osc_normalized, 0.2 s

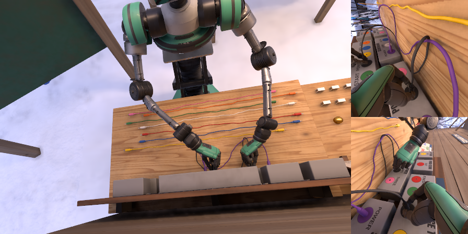R 670 46 162, 75 0 -66, 2 100 3, 1, tips 16 35 124, 17 58 126, 7 45 63, -10 43 56, -22 41 51. L 664 236 47, 82 13 -56, -5 99 16, 0, tips 14 -39 124, 15 -62 125, 7 -45 62, -10 -43 56, -22 -42 51. Base. Camera 750 26 1021, -37 -14 -92, 8 98 -18

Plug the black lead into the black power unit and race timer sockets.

[-0.008, 0.003, 0.001, 0.000, 0.000, 0.000, 1.00, -0.003, -0.032, 0.016, -0.006, 0.035, 0.018, 0.000, 0.000, 0.000, 0.000, 0.000, 0.000, 0.000, 0.000, 0.000, 0.000, 0.000, 0.000, 0.000, 0.000, 0.000, 0.99, 0.000, 0.000, 0.000, 0.000, 0.000, 0.000, 0.000, 0.000, 0.000, 0.000, 0.000, 0.000, 0.000, 0.000, 0.000, 0.000, 0.000, 0.000]
